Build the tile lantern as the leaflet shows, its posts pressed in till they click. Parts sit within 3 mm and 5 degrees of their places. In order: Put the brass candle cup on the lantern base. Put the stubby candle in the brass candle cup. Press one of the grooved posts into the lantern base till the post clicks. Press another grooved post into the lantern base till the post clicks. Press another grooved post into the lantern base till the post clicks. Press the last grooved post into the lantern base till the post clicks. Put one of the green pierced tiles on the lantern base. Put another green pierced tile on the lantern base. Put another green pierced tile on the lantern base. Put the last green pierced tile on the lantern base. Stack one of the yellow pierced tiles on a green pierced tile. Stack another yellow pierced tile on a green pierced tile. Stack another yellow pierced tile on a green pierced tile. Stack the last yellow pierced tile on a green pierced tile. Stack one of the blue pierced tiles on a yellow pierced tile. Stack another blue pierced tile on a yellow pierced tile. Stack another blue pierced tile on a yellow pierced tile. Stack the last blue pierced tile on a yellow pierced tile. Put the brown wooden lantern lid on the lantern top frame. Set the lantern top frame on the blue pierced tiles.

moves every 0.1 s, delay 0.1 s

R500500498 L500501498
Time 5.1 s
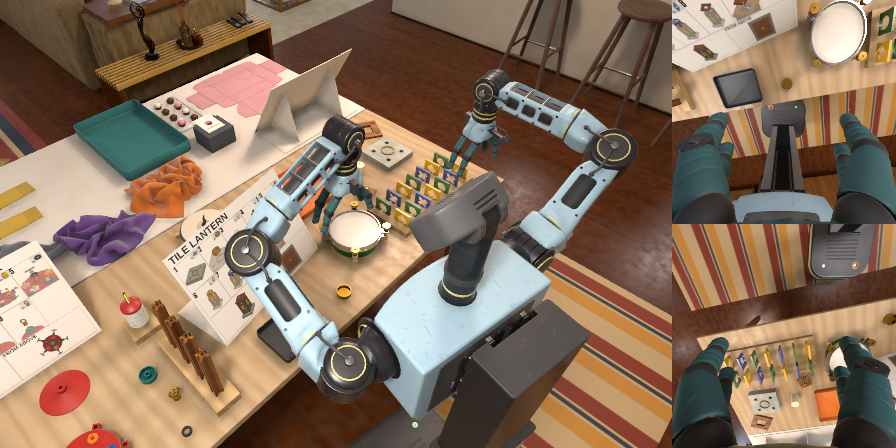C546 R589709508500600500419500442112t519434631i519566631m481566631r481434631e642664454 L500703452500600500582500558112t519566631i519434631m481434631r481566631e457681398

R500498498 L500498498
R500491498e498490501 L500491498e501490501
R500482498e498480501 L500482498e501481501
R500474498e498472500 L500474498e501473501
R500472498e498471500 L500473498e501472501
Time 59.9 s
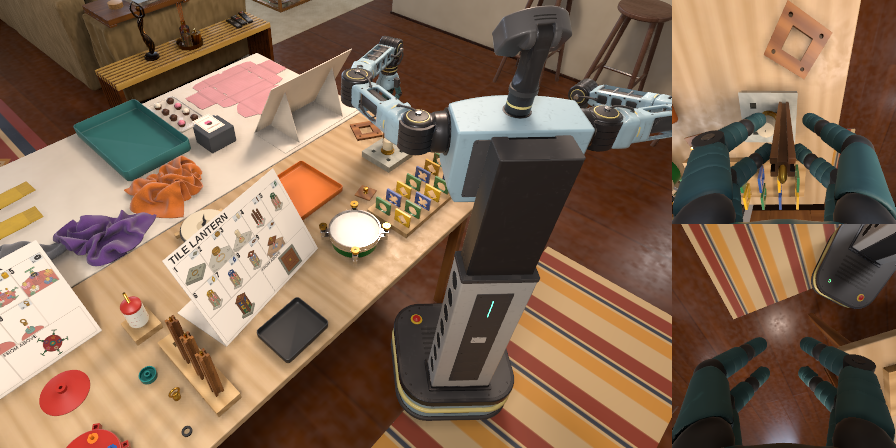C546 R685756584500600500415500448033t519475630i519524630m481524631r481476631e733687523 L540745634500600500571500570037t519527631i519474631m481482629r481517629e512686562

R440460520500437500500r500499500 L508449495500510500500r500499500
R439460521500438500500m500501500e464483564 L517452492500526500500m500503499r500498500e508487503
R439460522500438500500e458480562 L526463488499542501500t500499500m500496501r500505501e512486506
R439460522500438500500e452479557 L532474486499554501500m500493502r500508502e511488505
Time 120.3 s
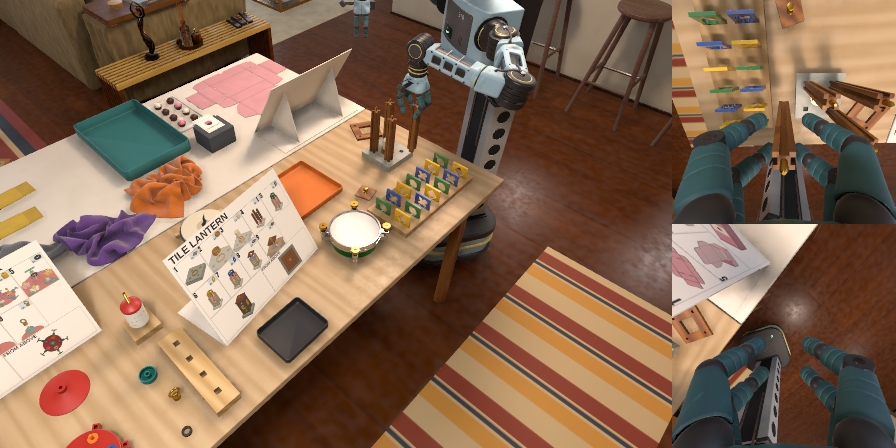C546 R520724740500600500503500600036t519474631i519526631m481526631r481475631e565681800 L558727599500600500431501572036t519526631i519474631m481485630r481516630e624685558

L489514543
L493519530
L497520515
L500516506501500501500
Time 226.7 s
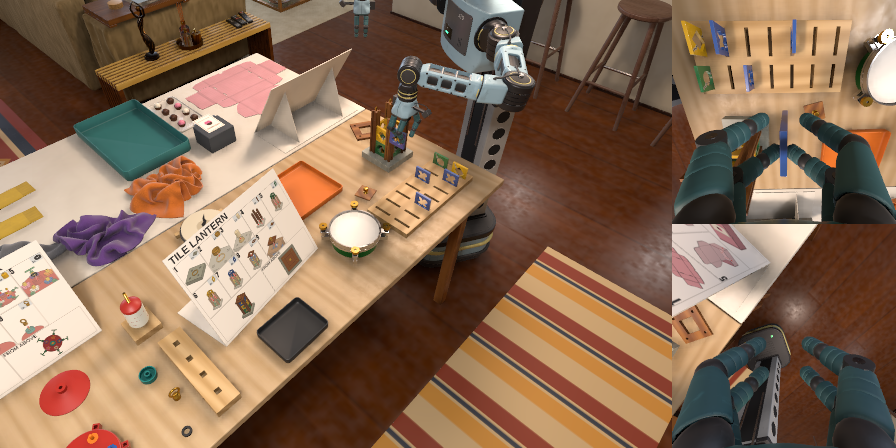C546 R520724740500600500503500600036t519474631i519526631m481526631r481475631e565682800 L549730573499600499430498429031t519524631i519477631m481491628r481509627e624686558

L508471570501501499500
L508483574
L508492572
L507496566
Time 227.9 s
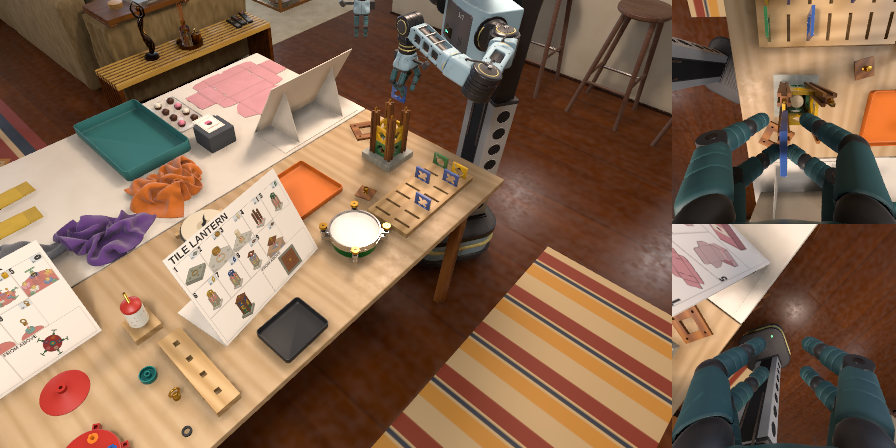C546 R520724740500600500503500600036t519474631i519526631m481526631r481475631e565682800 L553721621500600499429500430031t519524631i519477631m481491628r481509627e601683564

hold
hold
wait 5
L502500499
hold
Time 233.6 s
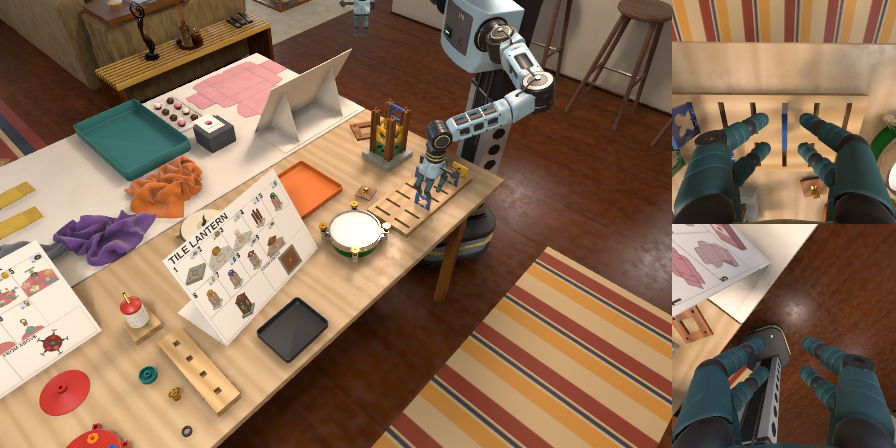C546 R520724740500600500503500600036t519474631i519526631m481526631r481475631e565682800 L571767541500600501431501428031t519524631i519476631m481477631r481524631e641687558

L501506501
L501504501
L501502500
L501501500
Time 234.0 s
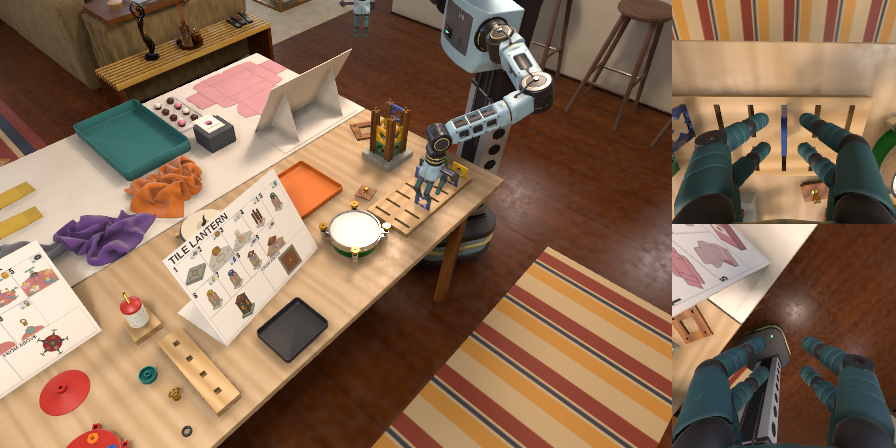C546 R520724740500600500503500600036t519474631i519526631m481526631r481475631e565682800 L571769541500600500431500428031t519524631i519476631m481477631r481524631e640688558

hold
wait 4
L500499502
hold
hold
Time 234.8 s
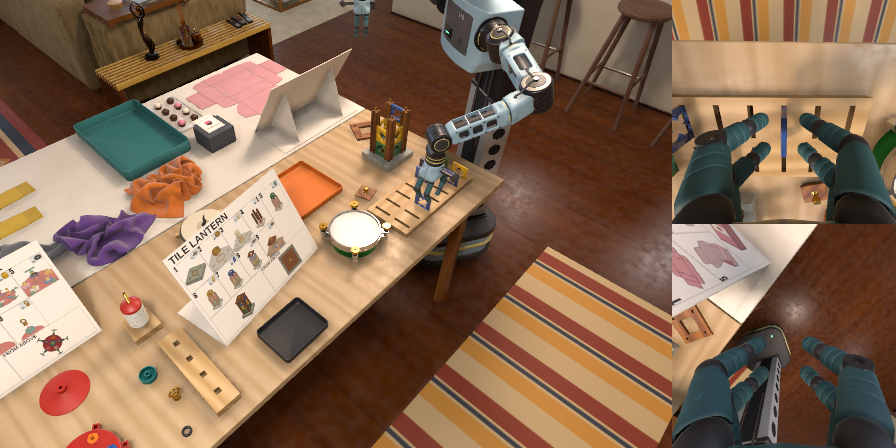C546 R520724740500600500503500600036t519474631i519526631m481526631r481475631e565682800 L571770541500600500431500428031t519524631i519476631m481477631r481524631e640688558

hold
hold
L501508501
L501516501
L501521501
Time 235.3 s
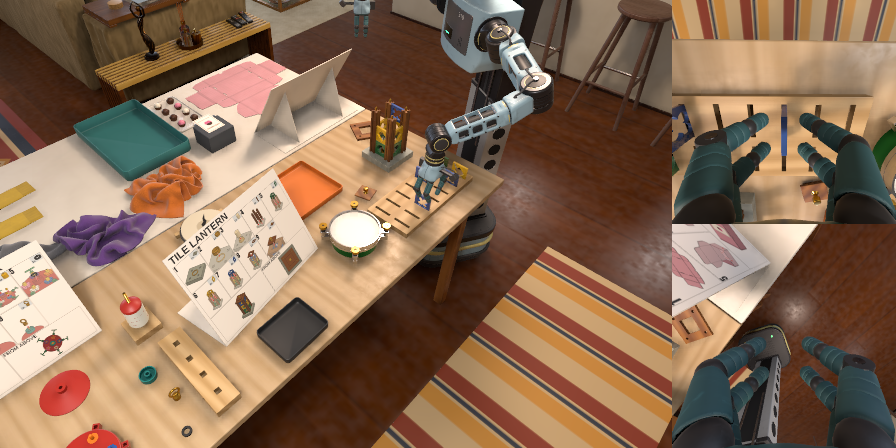C546 R520724740500600500503500600036t519474631i519526631m481526631r481475631e565682800 L571770541500600500431500428031t519524631i519476631m481477631r481524631e640688558

L501518501500500501500
L501512501
hold
hold
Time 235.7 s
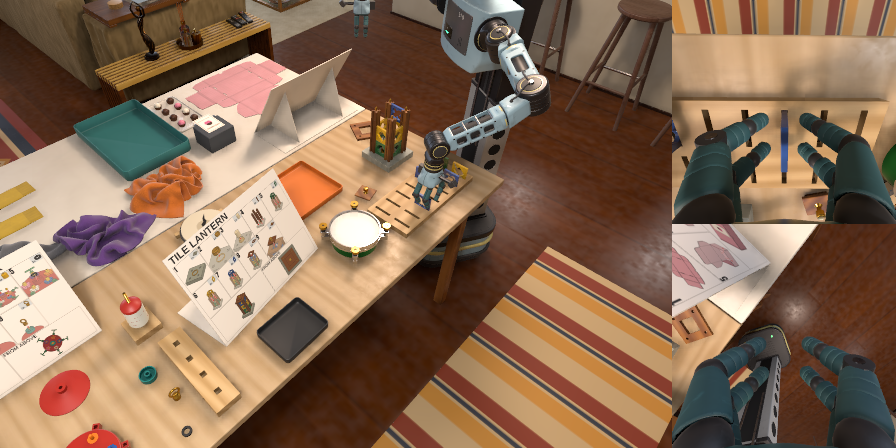C546 R520724740500600500503500600036t519474631i519526631m481526631r481475631e565682800 L571777541500600500431500428031t519524631i519476631m481477631r481524631e638690558

hold
Lm500508500r500492500
Lm500517494r500483495
Lm500518494r500482494
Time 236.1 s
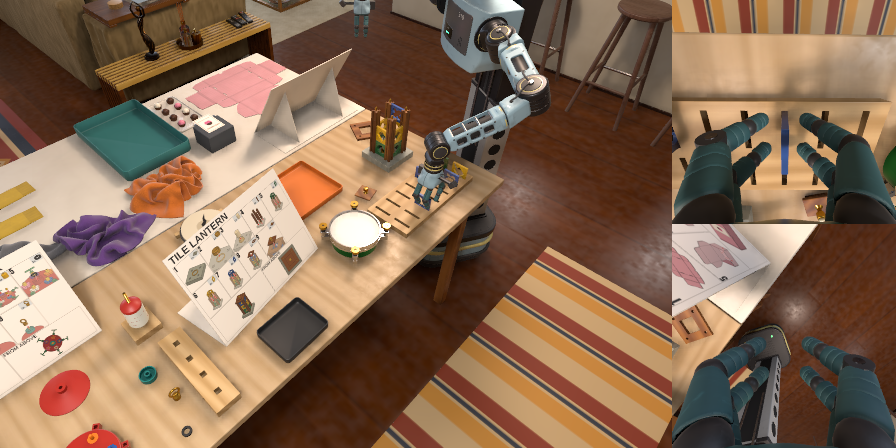C546 R520724740500600500503500600036t519474631i519526631m481526631r481475631e565682800 L571777541500600500431500428031t519524631i519476631m481480631r481521631e638690558

Lm500517493r500483493
Lm500516491r500484491
Lm500516491r500484491
hold
hold
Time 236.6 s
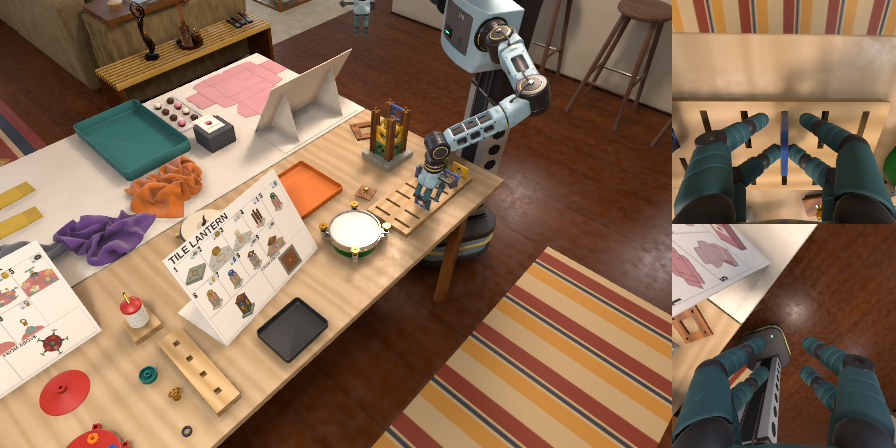C546 R520724740500600500503500600036t519474631i519526631m481526631r481475631e565682800 L571777541500600500431500428031t519524631i519476631m481491627r481510627e638690558

hold
L501495500
L501490500
L501485500
L500482501
L500473501
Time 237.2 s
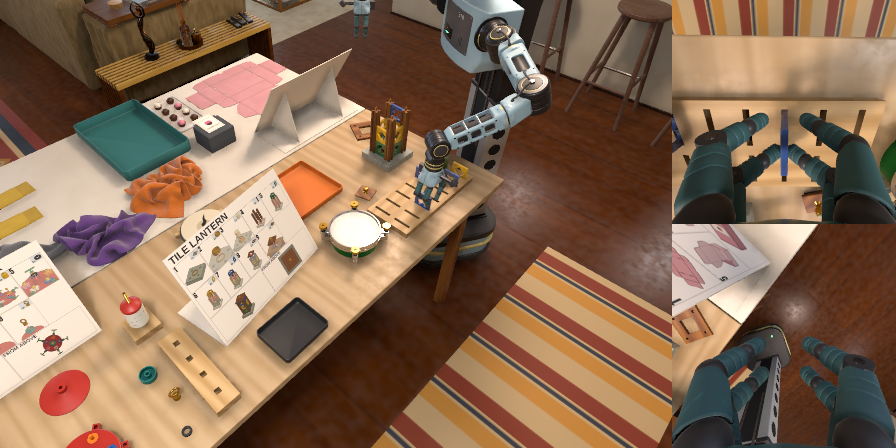C546 R520724740500600500503500600036t519474631i519526631m481526631r481475631e565682800 L571775541500600500431500428031t519524631i519476631m481491627r481510627e639689558

L499462503500501500500
L495449513500508500500
L488441527500517500500
L481440541500527499500
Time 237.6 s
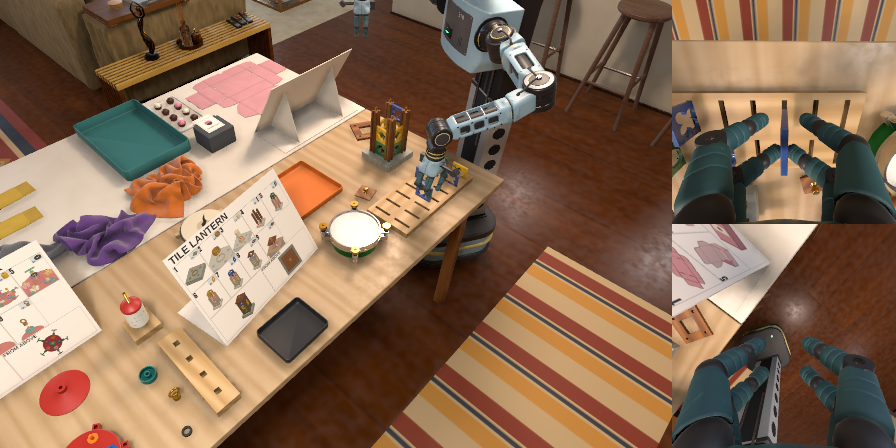C546 R520724740500600500503500600036t519474631i519526631m481526631r481475631e565682800 L570763542499600500429500429031t519524631i519476631m481491627r481510627e642687559

L476444552500533499500
L473447557500537499500
Re500500499 L473449559500538500500e469498498
L473449559501538500500e462496498
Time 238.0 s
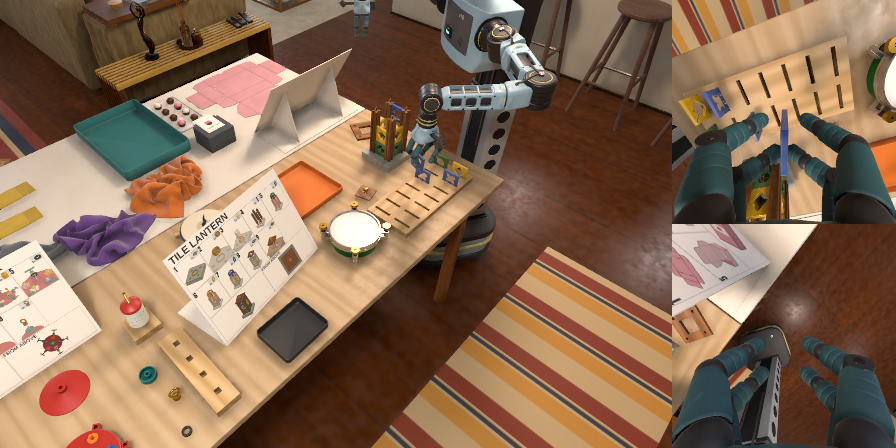C546 R520724740500600500503500600036t519474631i519526631m481526631r481475631e565682800 L562743558500600499409499458031t519524631i519476631m481491627r481510627e639686558

L473449560501538500500e455494500
L472454562501539499500e448495503
Re499500499 L471460566500539499500e443493508
L470472571500539500500
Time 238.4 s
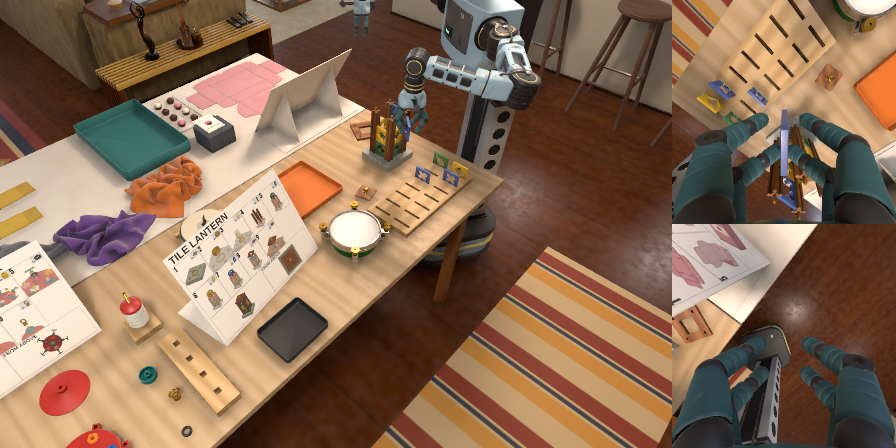C546 R520724740500600500503500600036t519474631i519526631m481526631r481475631e565682800 L552726578500600500400500502031t519524631i519476631m481491627r481510627e625684558

L470483573500538500500
L471491572501535500500
L474495567501532500500
L478498557501527500500
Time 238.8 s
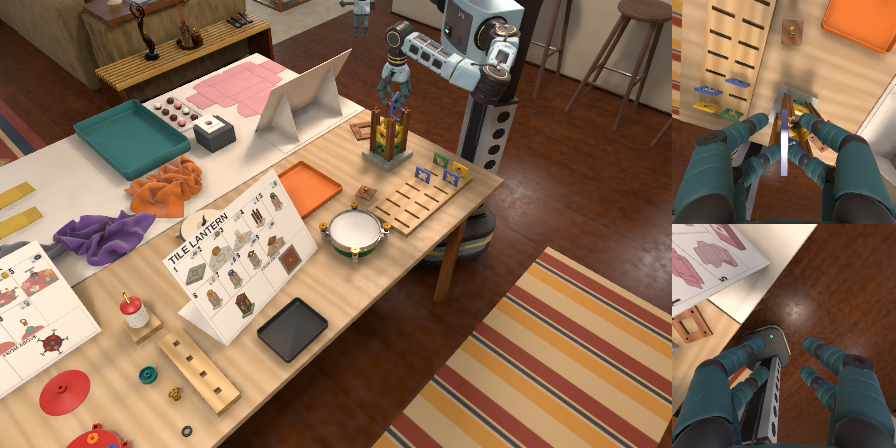C546 R520724740500600500503500600036t519474631i519526631m481526631r481475631e565682800 L541718602500600499411501546031t519524631i519476631m481491627r481510627e604683563

L482500546501522501500
L489503530501514501500
L494506517501508501500
L499508506
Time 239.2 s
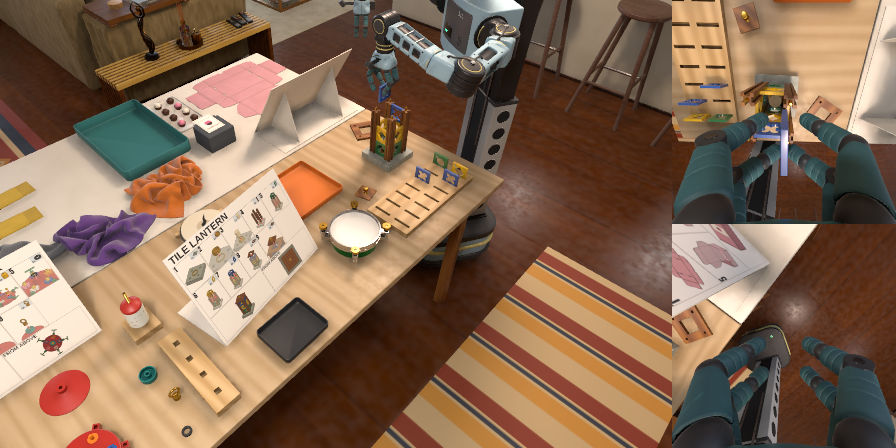C546 R519724740500600500503500600036t519474631i519526631m481526631r481475631e565682800 L534718619500600499428501569031t519524631i519476631m481491627r481510627e590682571

L500508501
L501506499
L501504499
L501502500
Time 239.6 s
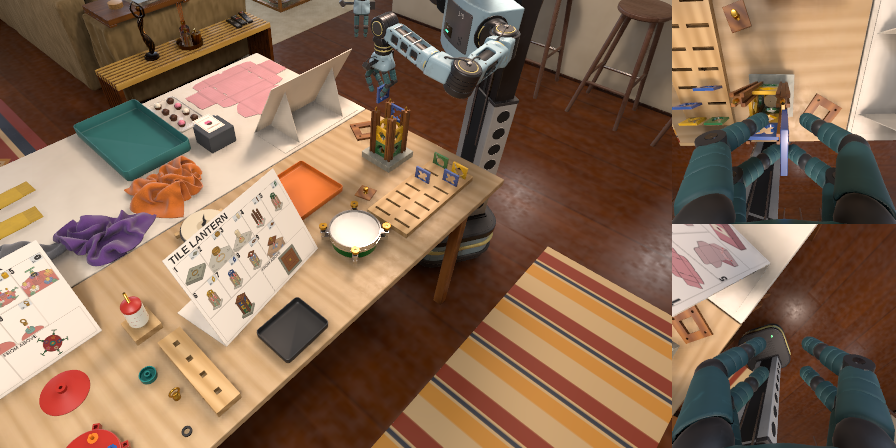C546 R520724740500600500503500600036t519474631i519526631m481526631r481475631e566682800 L533721621500600500430500571031t519524631i519476631m481491627r481510627e589684572

L501501500
hold
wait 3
L502500499
hold
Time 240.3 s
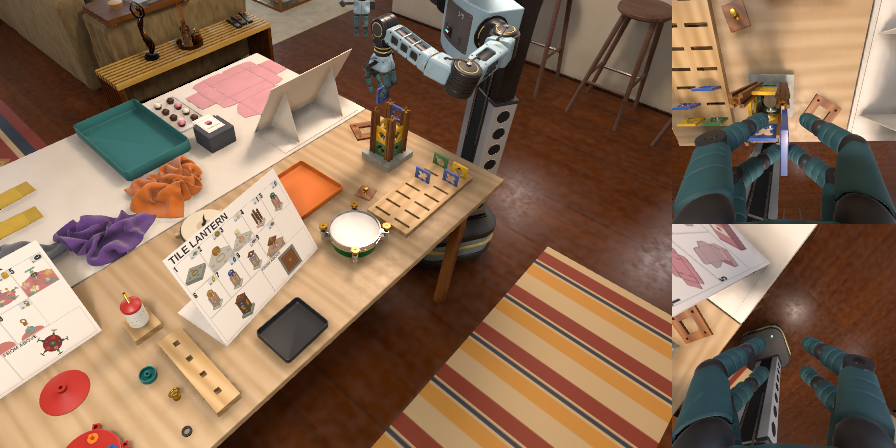C546 R520724740500600500503500600036t519474631i519526631m481526631r481475631e566682800 L533722621500600500430500571031t519524631i519476631m481491627r481510627e589684572

hold
L502499499
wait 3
L502505499
L504510499
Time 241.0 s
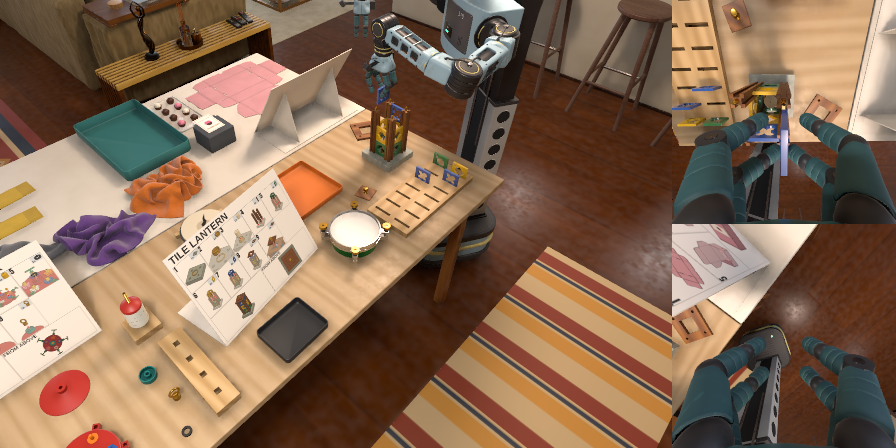C546 R520724740500600500503500600036t519474631i519526631m481526631r481475631e566682800 L533722621500600500430500571031t519524631i519476631m481491627r481510627e589684572

L504513499
L503513499
L502512500
L501509500
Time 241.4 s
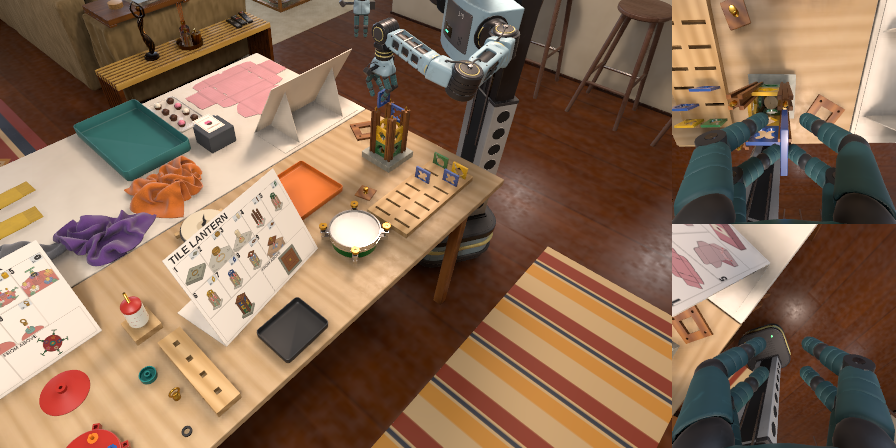C546 R520724740500600500503500600036t519474631i519526631m481526631r481475631e566682800 L534726620500600500430500571031t519524631i519476631m481491627r481510627e590686571

L501505500
hold
hold
hold
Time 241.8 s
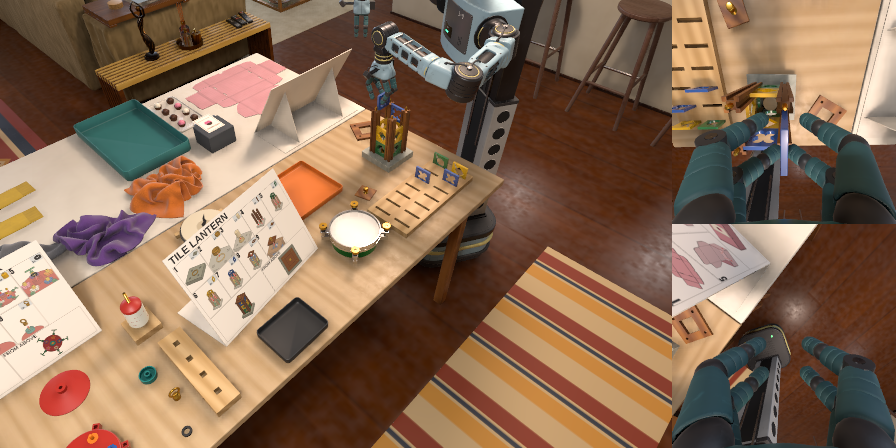C546 R520724740500600500503500600036t519474631i519526631m481526631r481475631e566682800 L534728621500600500430500571031t519524631i519476631m481491627r481510627e590687571

L501508500
L501517500
L501527500500501500500e503507498
L501532500
L501529500
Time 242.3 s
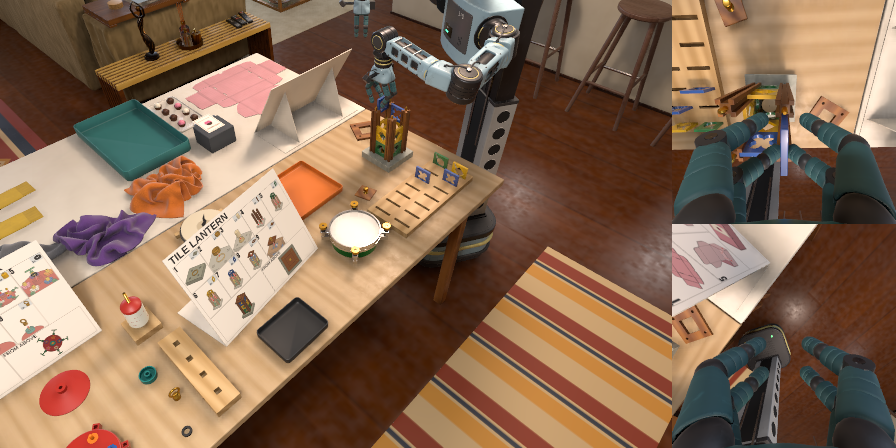C546 R520724740500600500503500600036t519474631i519526631m481526631r481475631e566682800 L534733621500600500430500571031t519524631i519476631m481491627r481510627e591688571

L501522500
L501513499
hold
hold
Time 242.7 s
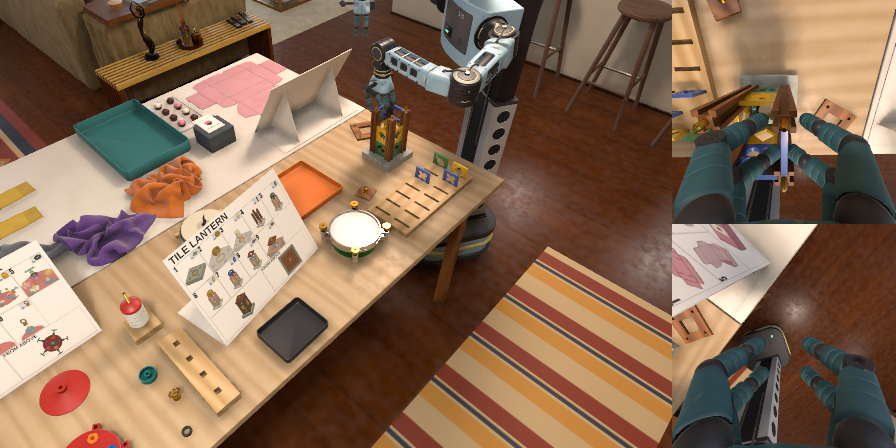C546 R520724740500600500503500600036t519474631i519526631m481526631r481475631e565682800 L533742621500600500430500572031t519524631i519476631m481491627r481510627e591691571

hold
Lm500512494r500488494
Lm500504498r500496498
Lt500501500i500499500m500499500r500501500
L501497500m500498500r500502500
L501489500i500501500
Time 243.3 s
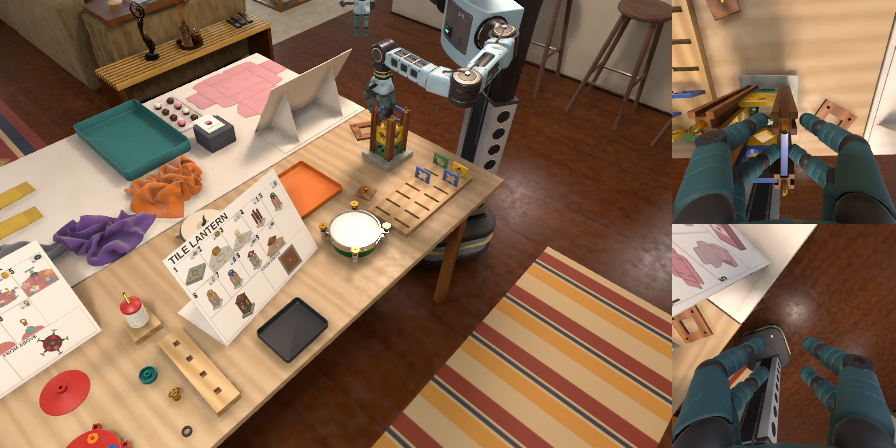C546 R520724740500600500503500600036t519474631i519526631m481526631r481475631e565682800 L533742621500600500430500572032t519524631i519476631m481490627r481511627e591691571

L502478498500499500500i500501500
L509466490500493500500
L519461478500485500500m500495501r500504501
L532471461501474500500t500499500m500491502r500507502
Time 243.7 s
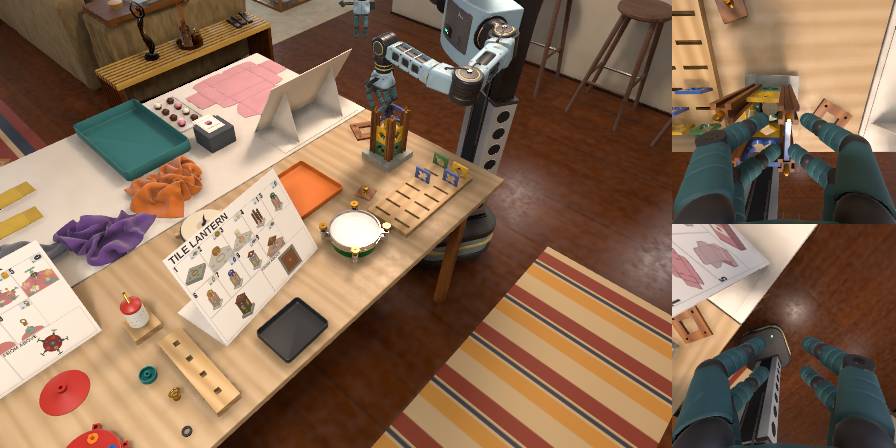C546 R519724740500600500503500600036t519474631i519526631m481526631r481475631e565682800 L535734619500600500427500569032t519525631i519477631m481489627r481512627e592689570

L544485446501465500500m500490503r500509503
L551496437500459499500m500492503r500508503
L553501435500456499500m500495502
L552510437500454498500m500497501
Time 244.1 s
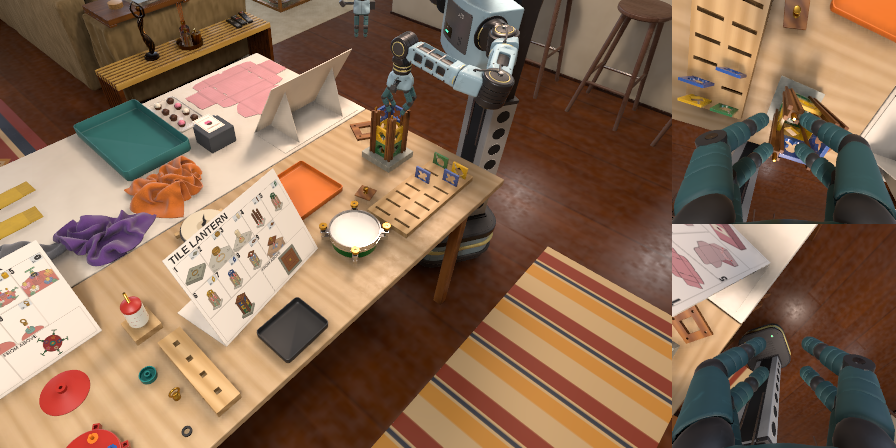C546 R520724740500600499503501600036t519474631i519526631m481526631r481475631e566682800 L549729601499600500406499534031t519524631i519477631m481479630r481521630e610686561

L550522442500453498500
L544541451500453498500r500501500
L538556461499454499500m500499500r500501500
L531564471499456499500
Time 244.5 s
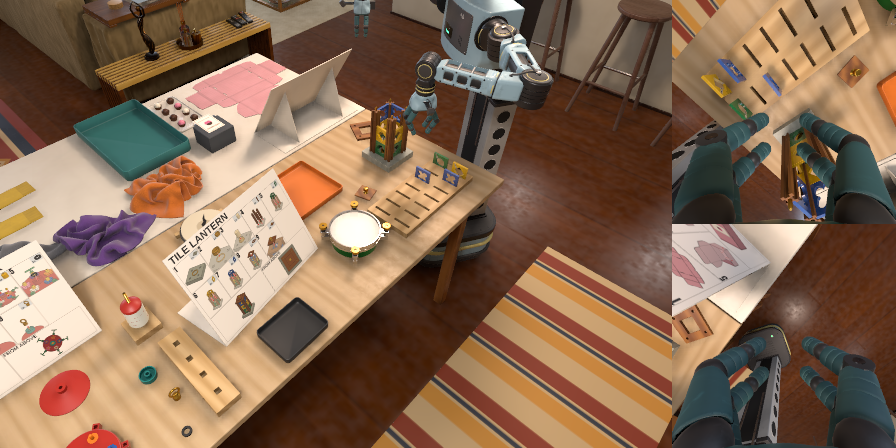C546 R520724740500600499503501600036t519474631i519526631m481526631r481475631e565682800 L565738582500600501402500479031t519524631i519477631m481477631r481523631e636685558

L526564478499458499500
L519557487499465500500
L513547493499472500500
L508534498500483501500
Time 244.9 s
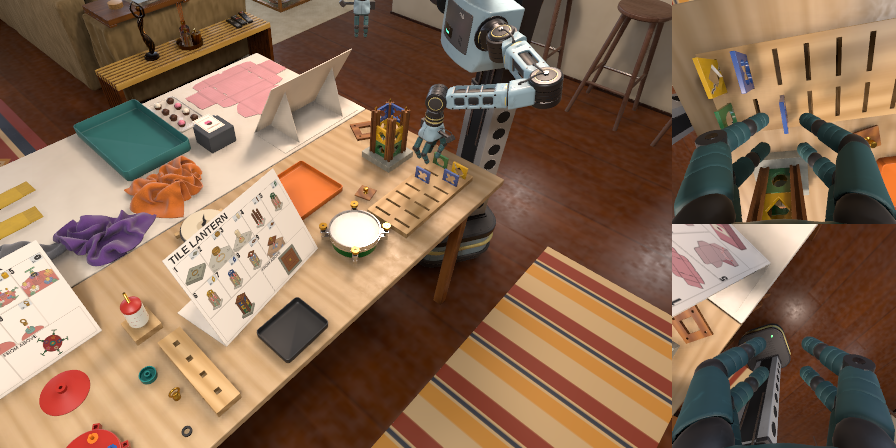C546 R520724740500600500503500600036t519474631i519526631m481526631r481475631e565682800 L574760575500600500423501436031t519524631i519477631m481477631r481523631e646684559

L504522499500491501500
L502514500
L501509500
L501506501
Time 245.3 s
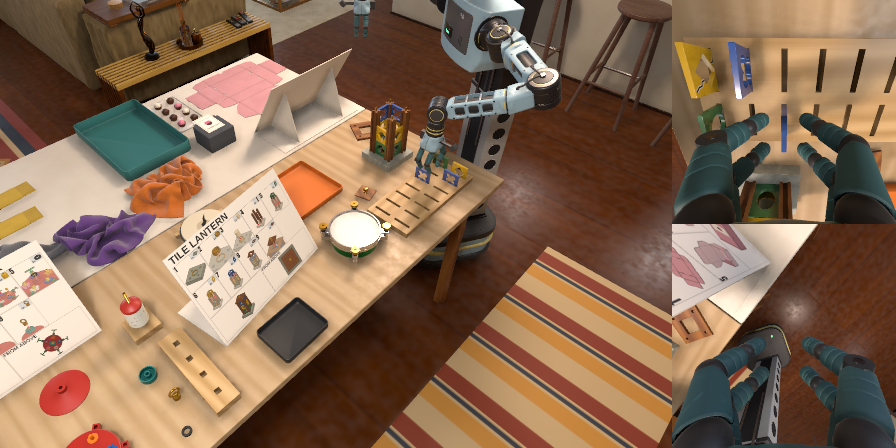C546 R520724740500600500503500600036t519474631i519526631m481526631r481475631e565682800 L575768575500600500431500427031t519524631i519477631m481477631r481523631e645685559

L501504501
hold
hold
hold
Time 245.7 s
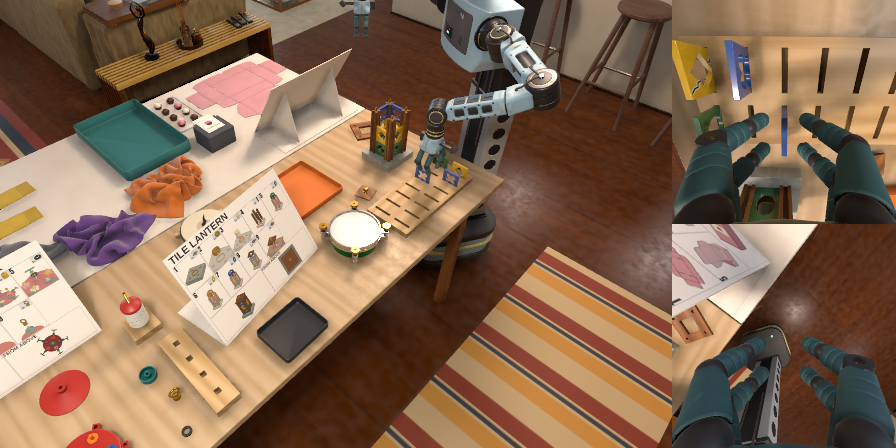C546 R520724740500600500503500600036t519474631i519526631m481526631r481475631e565682800 L575769575500600500431500428031t519524631i519477631m481477631r481523631e645686559

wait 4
L500500501
hold
hold
hold
L501508501
L500516501
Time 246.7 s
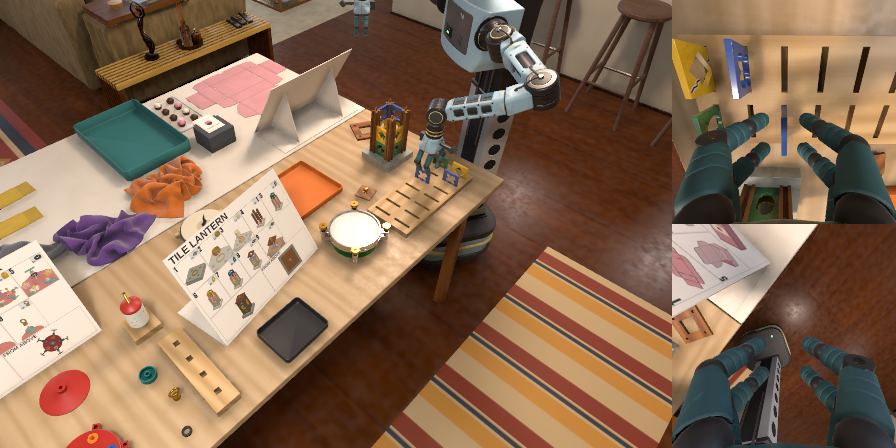C546 R520724740500600500503500600036t519474631i519526631m481526631r481475631e565682800 L575770575500600500431500428031t519524631i519477631m481477631r481523631e644686559

L500521501500501500500
L500519500
L501512500
hold
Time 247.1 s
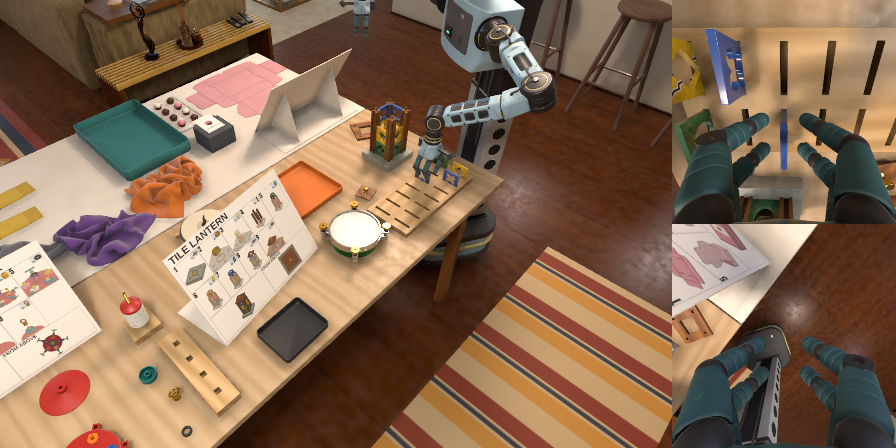C546 R520724740500600500503500600036t519474631i519526631m481526631r481475631e565682800 L574776575500600500430500428031t519524631i519477631m481477631r481523631e642688559

hold
hold
hold
Lm500508500r500492500
Lm500517495r500483495
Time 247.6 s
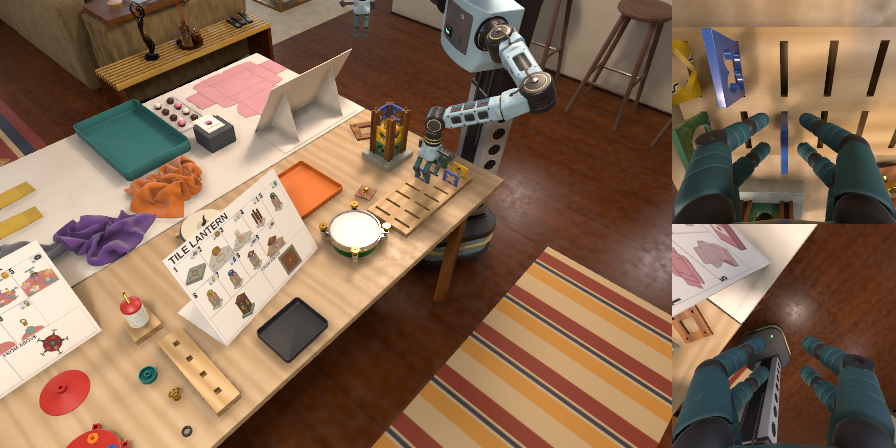C546 R520724740500600500503500600036t519474631i519526631m481526631r481475631e565682800 L575777575500600500430500428031t519524631i519477631m481477631r481523631e642688559

Lm500518494r500482494
Lm500517493r500483493
Lm500516491r500484491
Lm500516491r500484491
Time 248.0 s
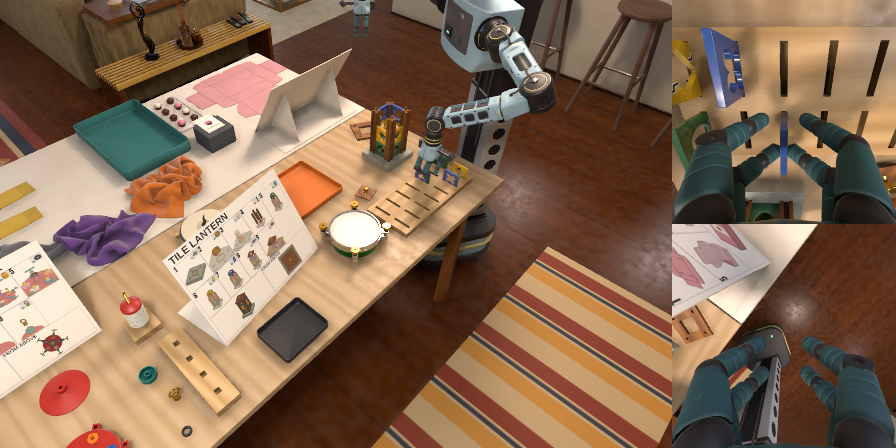C546 R520724740500600500503500600036t519474631i519526631m481526631r481475631e565682800 L575777575500600500430500428031t519524631i519477631m481490628r481510628e642688559

hold
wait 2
L501495501
L501491501
L501487500
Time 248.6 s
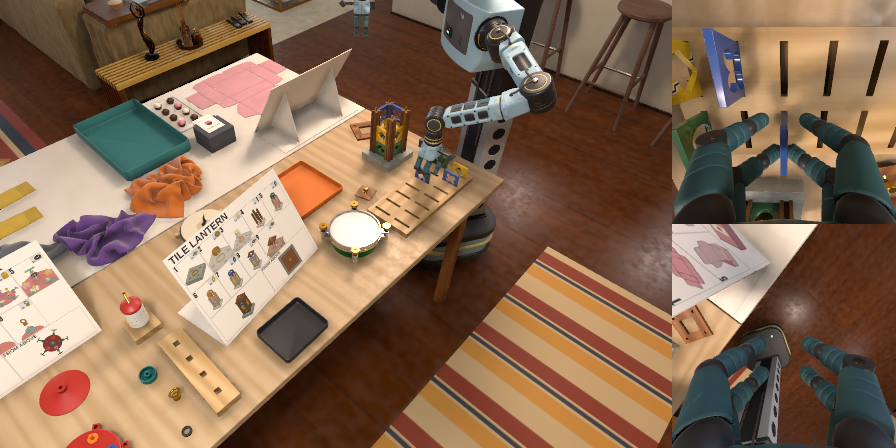C546 R520724740500600500503500600036t519474631i519526631m481526631r481475631e565682800 L575776575500600500430500428031t519524631i519477631m481491627r481509627e642688559

L501484500
L501474500
L500463501
L496447504
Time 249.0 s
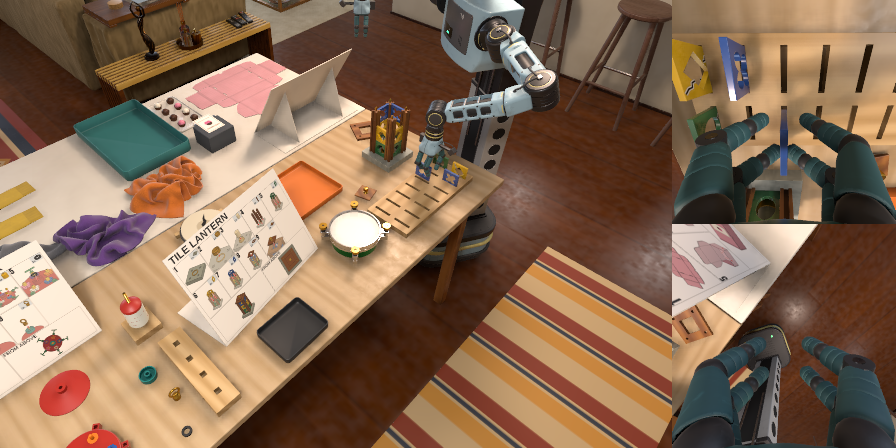C546 R520724740500600500503500600036t519474631i519526631m481526631r481475631e565682800 L575770575500600500430500428031t519524631i519477631m481491627r481509627e644687559

L492435509500500499500
L485429516
L479428522
L473430526500501499500
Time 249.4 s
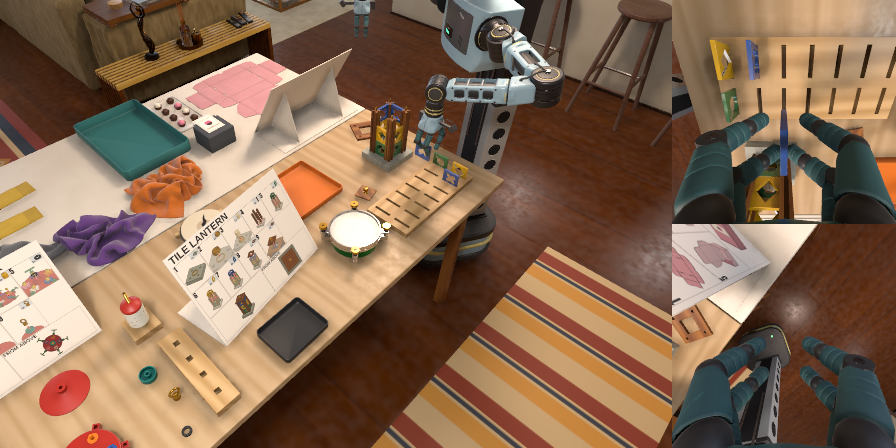C546 R520724740500600500503500600036t519474631i519526631m481526631r481475631e565682800 L571748578500600500430500428031t519524631i519477631m481491627r481509627e646684559

L469432530
L464439535500501500500
Re500501500 L459449541500501500500e432493504
Re500502500 L455465546e429490511
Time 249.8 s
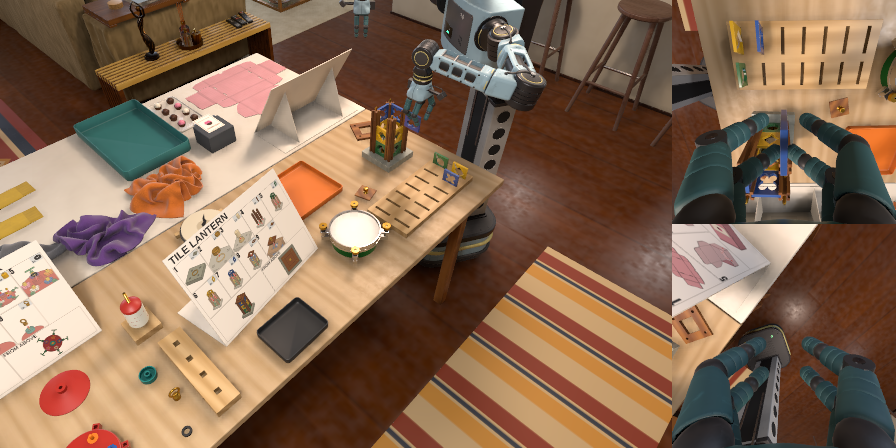C546 R520724740500600500503500600036t519474631i519526631m481526631r481475631e565682800 L560725588500600500430500429031t519524631i519477631m481491627r481509627e631685558

Re499503500 L454480546e431489516
L459491542
L466497534
L478502522
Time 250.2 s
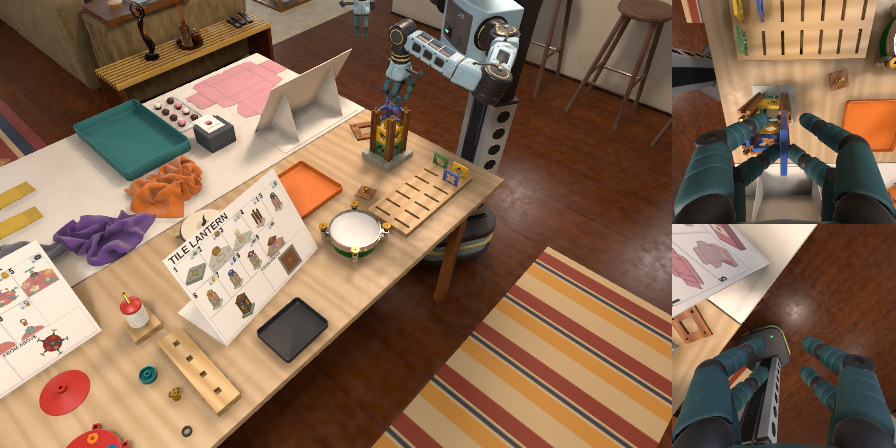C546 R519724740500600500503500600036t519474631i519526631m481526631r481475631e565683800 L544718603501600499429500429031t519524631i519477631m481491627r481509627e608683562

L489506512
L497508505
L500508502500501501500
L501506500
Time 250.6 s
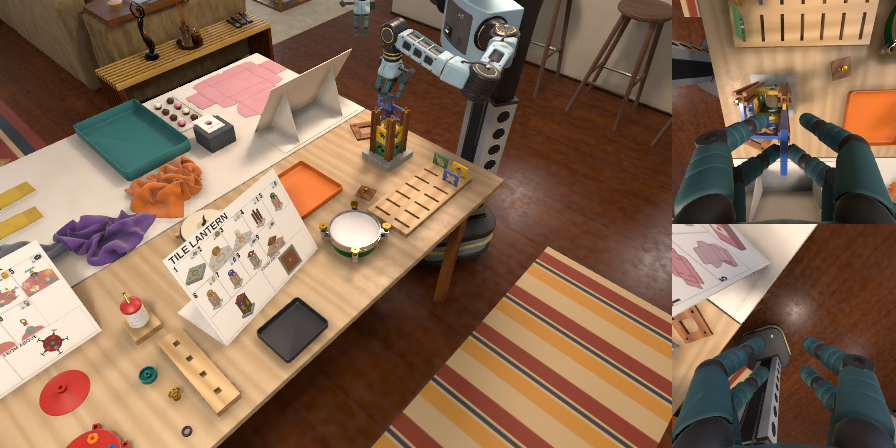C546 R520724740500600500503500600036t519474631i519526631m481526631r481475631e565683800 L539720608501600500429500429031t519524631i519477631m481491627r481509627e600683565

L501504500
L501502500
L501501500
hold
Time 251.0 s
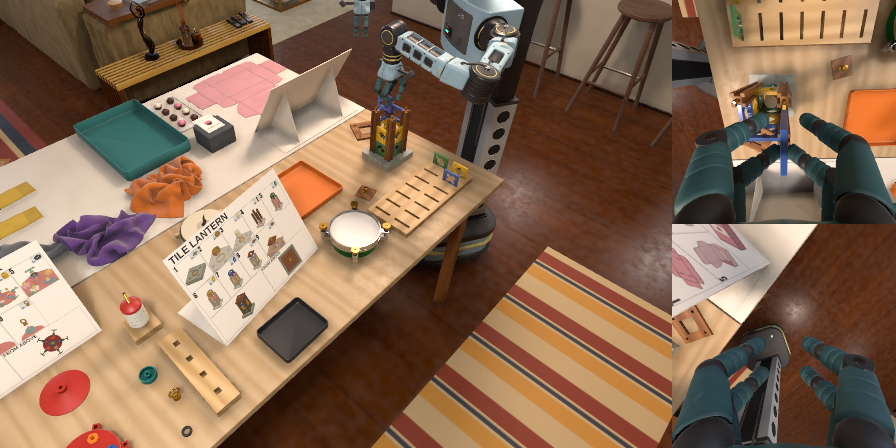C546 R520724740500600500503500600036t519474631i519526631m481526631r481475631e565683800 L539722608500600499429500430031t519524631i519477631m481491627r481509627e600684565

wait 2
L501505499
L501509499501500500500
L501513499
L501513499
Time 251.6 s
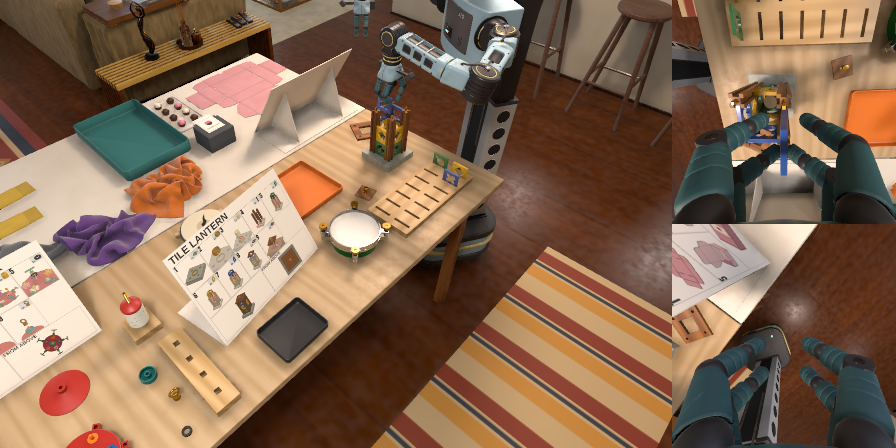C546 R520724740500600500503500600036t519474631i519526631m481526631r481475631e565683800 L539723608500600500429500430031t519524631i519477631m481491627r481509627e601684565

L501511500
L501509500
hold
hold
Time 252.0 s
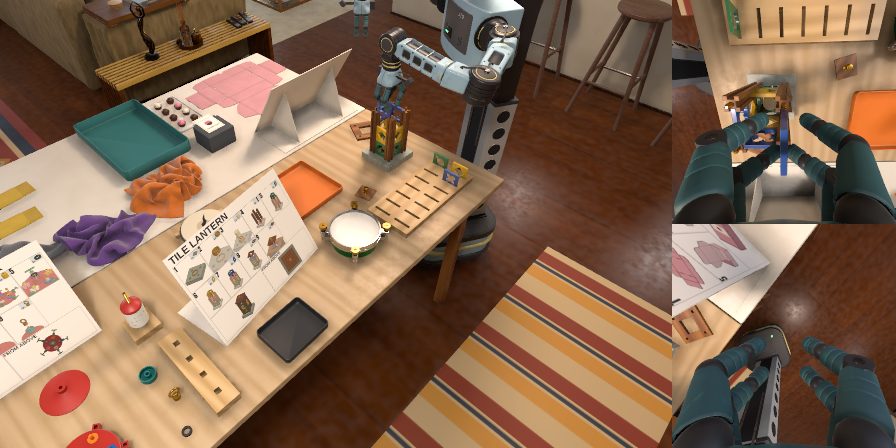C546 R520724740500600500503500600036t519474631i519526631m481526631r481475631e565683800 L539727607500600500429501430031t519524631i519477631m481491627r481509627e601686564

hold
hold
L502508500
L502517500
L502527500
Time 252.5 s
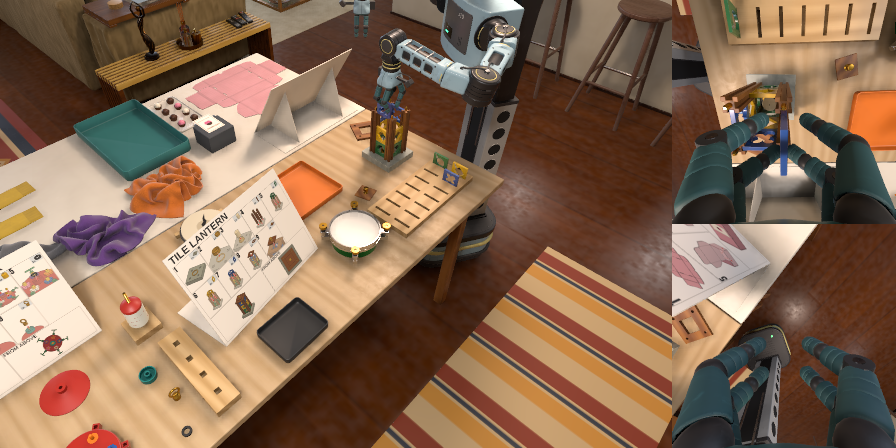C546 R520724740500600500503500600036t519474631i519526631m481526631r481475631e565683800 L539729607500600500429500430031t519524631i519477631m481491627r481509627e601686564

L502531500
L501529500
L501522500
L502513500
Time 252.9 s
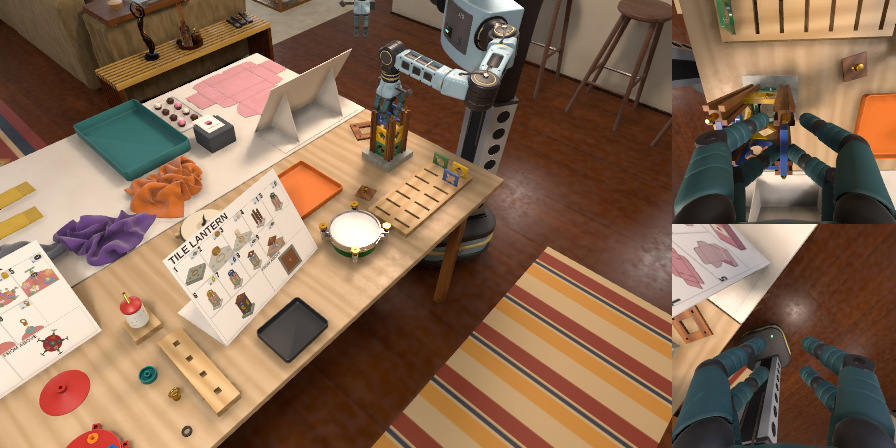C546 R520724740500600500503500600036t519474631i519526631m481526631r481475631e565683800 L539739607501600500429501430031t519524631i519477631m481491627r481509627e602690564

hold
hold
hold
L501499500
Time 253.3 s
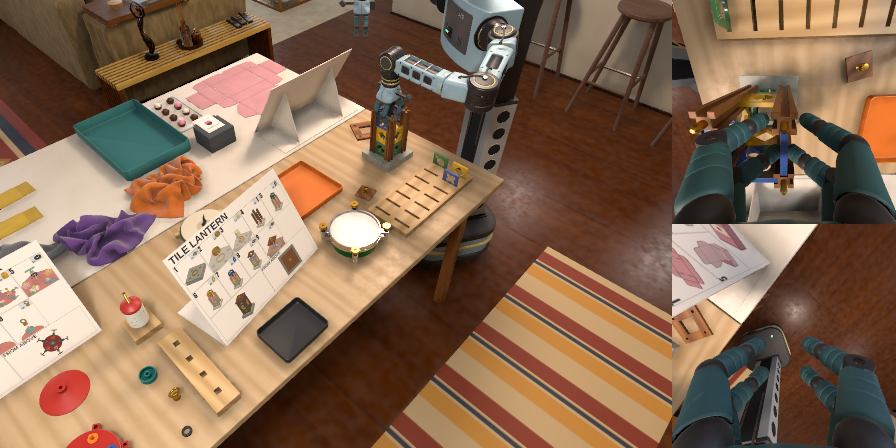C546 R520724740500600500503500600036t519474631i519526631m481526631r481475631e565683800 L539742608500600500429500430031t519524631i519477631m481491627r481509627e603691564

hold
Lm500508496r500492496
Lm500501500r500501500
Lt500502500i500498500m500498500r500502500
Lt500501500i500501500
L501495500i500501500
L501486500i500501500
L505474498
